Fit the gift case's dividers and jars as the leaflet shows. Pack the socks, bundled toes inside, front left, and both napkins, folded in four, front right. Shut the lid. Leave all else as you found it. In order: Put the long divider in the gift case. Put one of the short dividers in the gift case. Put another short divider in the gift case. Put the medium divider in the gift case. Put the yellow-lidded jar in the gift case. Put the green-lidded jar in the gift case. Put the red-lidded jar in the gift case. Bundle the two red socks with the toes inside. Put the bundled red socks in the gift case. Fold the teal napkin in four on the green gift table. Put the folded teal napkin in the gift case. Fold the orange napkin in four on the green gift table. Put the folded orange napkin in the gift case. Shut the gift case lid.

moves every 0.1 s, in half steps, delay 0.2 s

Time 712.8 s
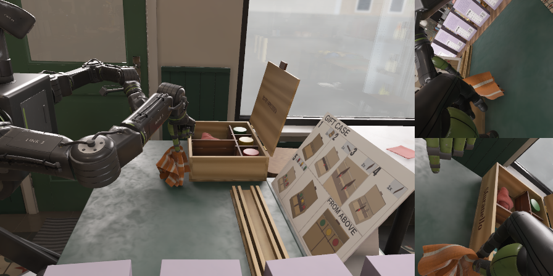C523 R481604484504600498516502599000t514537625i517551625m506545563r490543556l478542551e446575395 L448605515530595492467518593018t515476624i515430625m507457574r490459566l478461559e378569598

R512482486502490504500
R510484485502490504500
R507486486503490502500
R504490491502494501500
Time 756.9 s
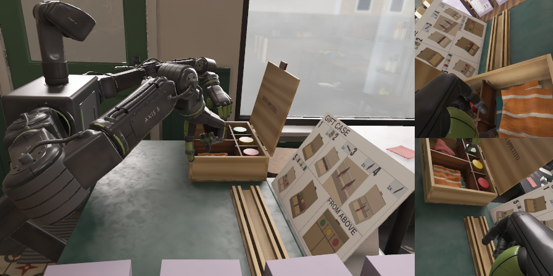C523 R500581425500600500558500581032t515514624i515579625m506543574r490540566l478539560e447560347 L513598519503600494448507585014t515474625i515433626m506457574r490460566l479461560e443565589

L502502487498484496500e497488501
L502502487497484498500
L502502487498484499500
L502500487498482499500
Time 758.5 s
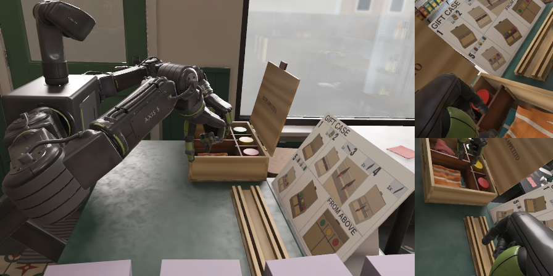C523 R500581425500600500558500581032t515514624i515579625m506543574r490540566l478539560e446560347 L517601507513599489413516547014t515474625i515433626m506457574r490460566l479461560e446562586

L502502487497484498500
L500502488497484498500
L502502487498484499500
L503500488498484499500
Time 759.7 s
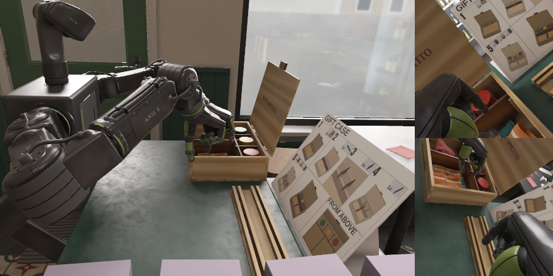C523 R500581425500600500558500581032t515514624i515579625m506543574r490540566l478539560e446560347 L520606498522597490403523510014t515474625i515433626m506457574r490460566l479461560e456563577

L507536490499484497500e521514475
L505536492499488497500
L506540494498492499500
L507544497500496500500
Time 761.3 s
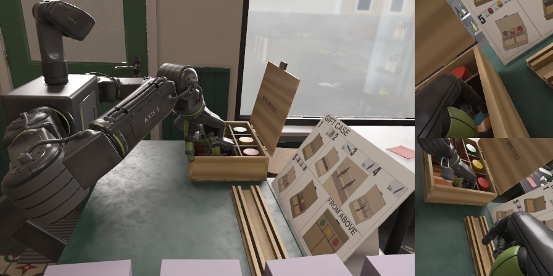C523 R500581425500600500558500581032t515514624i515579625m506543574r490540566l478539560e446560347 L524630494526596493403525493013t515473624i515433626m506457574r490460566l479461560e463576568

L493504500t500496500i500507499
L493502500t500497500i500506499
L492502502t500497500i500505500
L492502502t500497500i500504500
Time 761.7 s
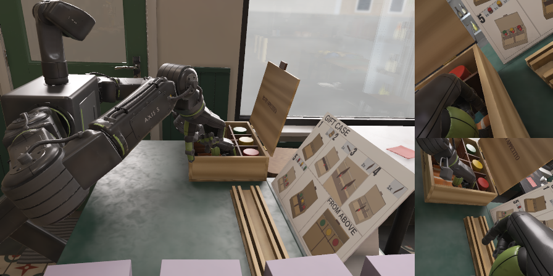C523 R500581425500600500558500581032t515514624i515579625m506543574r490540566l478539560e446560347 L524630494526596493403525493005t515468624i516439626m506457574r490460566l479461560e463576568

L492502502i500505500
L493502503t500497501i501505500
L493502503i501505500
L493502500t500497501i501506499
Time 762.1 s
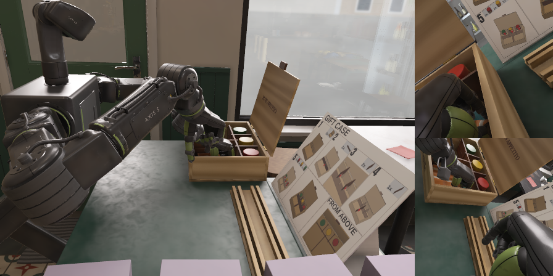C523 R500581425500600500558500581032t515514624i515579625m506543574r490540566l478539560e446560347 L522630494526596493403525493000t515463624i516444626m506457574r490460566l479461560e463577569

L494502501t500495500i501507498
Lt500494500i500504499
Lt500496499i500506498
Lt501491497i502513496m500500499r500500499l500500499
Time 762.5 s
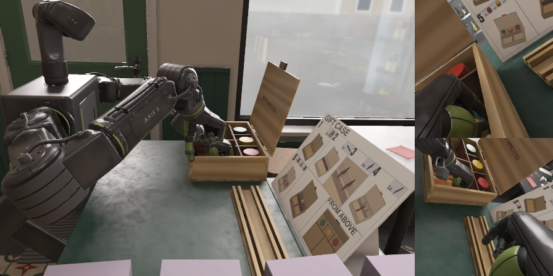C523 R500581425500600500558500581032t515514624i515579625m506543574r490540566l478539560e446560347 L522630494526596493404525493000t515460625i516445627m506457574r490460566l479461560e463577569

Lt502485494i504520493m500500497r500500497l500500497
Lt502481492i504524490l501500497
Lm500500497r500500497
Lm500500497r500500497l501499498
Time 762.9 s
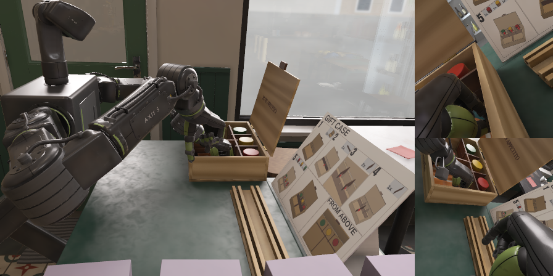C523 R500581425500600500558500581032t515514624i515579625m506543574r490540566l478539560e446560347 L522631494526596493403525493000t516459625i519445627m506457573r490460565l479461558e463577569

Lm500500497r500500497l500500498
Lm500500497r500500497l500500498
Lm500500497r500500497l500500498
L498498503m500500497l500499498
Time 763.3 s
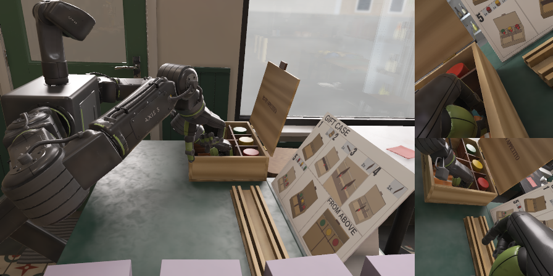C523 R500581425500600500558500581032t515514624i515579625m506543574r490540566l478539560e446560347 L521631494526596493403525493000t513458624i518445627m506457569r490460561l479460555e463577569

L497494505m500500497r500499498l500499498
L497486508
L496480509m500499498l500499499
L496476509r499499499l500499499
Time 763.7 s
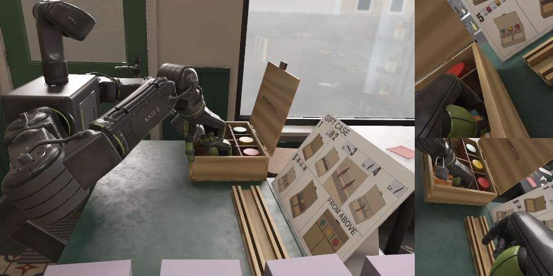C523 R500581425500600500558500581032t515514624i515579625m506543574r490540566l478539560e446560347 L521630494526596493403525493000t513458624i518445627m506457565r490460558l479460553e463577569

L496474509m500499499
L495474511r500499499
L495474511r500498499
L496474509e496482507
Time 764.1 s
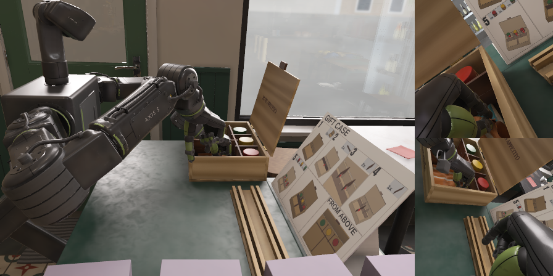C523 R500581425500600500558500581032t515514624i515579625m506543574r490540566l478539560e446560347 L521626496526596493403525493000t513458624i518445627m506455563r490459557l478459551e461575571

L496474509e493482507
L496476509e495488508
L495478508e494490506
L496484507e496492507
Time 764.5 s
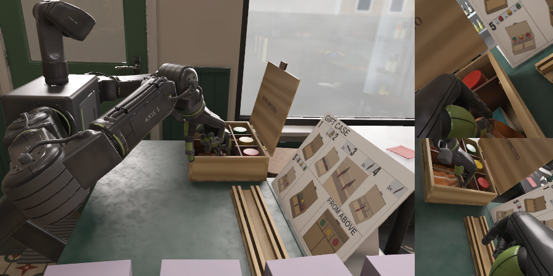C523 R500581425500600500558500581032t515514624i515579625m506543574r490540566l478539560e446560347 L520621498526596493403525493000t513458624i518445627m506455563r490457556l478458551e460571573

Re502504501 L497490505e498494503
hold
hold
hold
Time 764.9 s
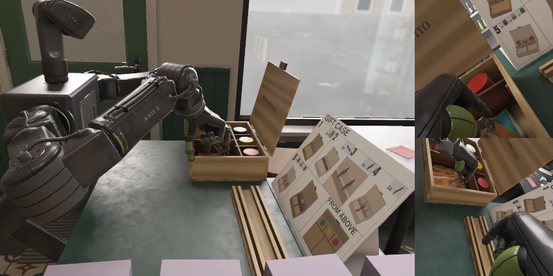C523 R500581425500600500558500581032t515514624i515579625m506543574r490540566l478539560e446560347 L520617499526596493403525493000t513458624i518445627m506455563r490457556l478458551e459569574

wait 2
L499498502
hold
L497492505498500499500
L496486509
L496476517499502497500
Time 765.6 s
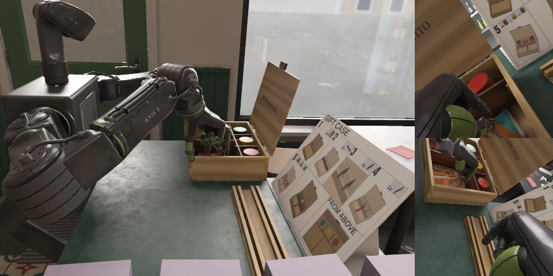C523 R500581425500600500558500581032t515514624i515579625m506543574r490540566l478539560e447560347 L520617499526596493403525493000t513458624i518445627m506455563r490457556l478458551e459569574

L495468523501506496500
L493462526
L491460528499506497500
L493456526499506497500
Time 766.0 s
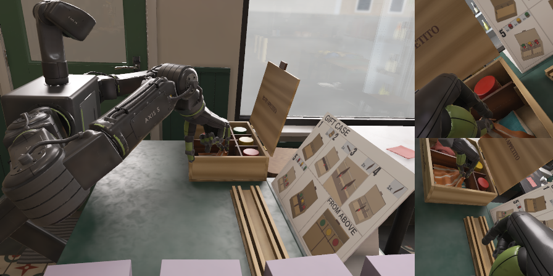C523 R500581425500600500558500581032t515514624i515579625m506543574r490540566l478539560e446560347 L520613503527596492404527495000t513458624i518445627m506455563r490457556l478458551e456568578

L494456524501506496500e472480525
L496456521501506496500e474480521
L496456517499506497500e477482516
R497498501 L497452512499506497500e481480511
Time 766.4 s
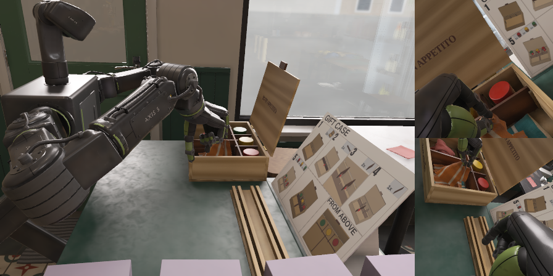C523 R500581425500600500558500581032t515514624i515579625m506543574r490540566l478539560e446560347 L519604508529595491404530499000t513458624i518445627m506455563r490457556l478458551e450564584

L497450508501506496500
L498450503501506496500
L499450502501506496500
L498450499499506494500
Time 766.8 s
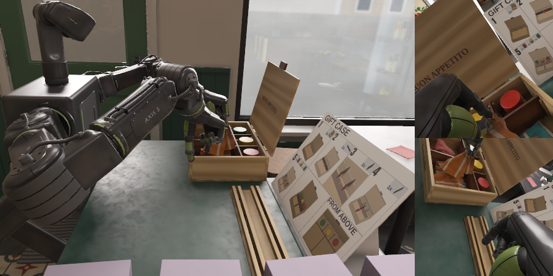C523 R500581425500600500558500581032t515514624i515579625m506543574r490540566l478539560e447560347 L518595511531594490405532503000t513458624i518445627m506455563r490457556l478458551e445560586

L499448497498506496500
L499448497499506497500
L498450496501506496500
L499450497499506494500
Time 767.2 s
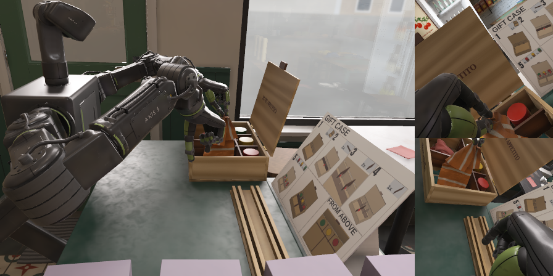C523 R500581425500600500558500581032t515514624i515579625m506543574r490540566l478539560e447560347 L519583511534593488407535508000t513458624i518445627m506455563r490457556l478458551e444557587

L499448497499506494500e494478498
L499450497501506496500
L499450497501506496500
L498452496498506496500
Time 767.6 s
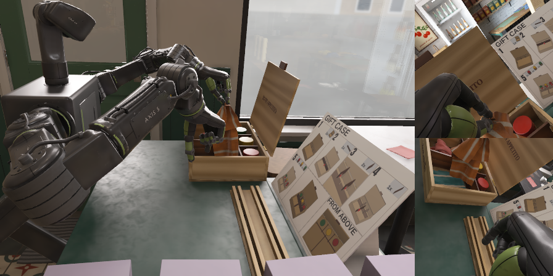C523 R500581425500600500558500581032t515514624i515579625m506543574r490540566l478539560e447560347 L519572510537592486408538512000t513458624i518445627m506455563r490457556l478458551e443553586

L498458499498506496500
L498468499499504497500
L498480499501502498500
L498490499
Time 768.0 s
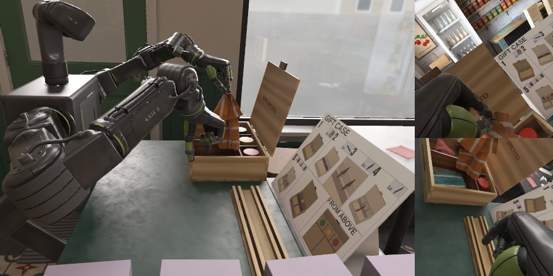C523 R500581425500600500558500581032t515514624i515579625m506543574r490540566l478539560e447560347 L519562509539591484410541516000t513458624i518445627m506455563r490457556l478458551e442550586

hold
hold
hold
hold
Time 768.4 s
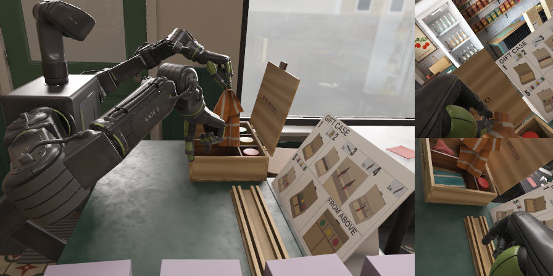C523 R500581425500600500558500581032t515514624i515579625m506543574r490540566l478539560e447560347 L520560509539591484411541517000t513458624i518445627m506455563r490457556l478458551e442549585

hold
hold
hold
hold
